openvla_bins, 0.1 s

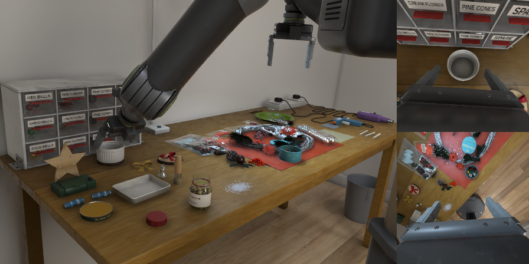R 289 -221 1125, -6 96 28, 100 6 0, 110. L -264 31 1109, -48 54 69, 75 -14 64, 108. Camera 440, 6 -96 -29

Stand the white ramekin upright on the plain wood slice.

128 128 128 128 128 128 255 136 119 117 128 128 128 250
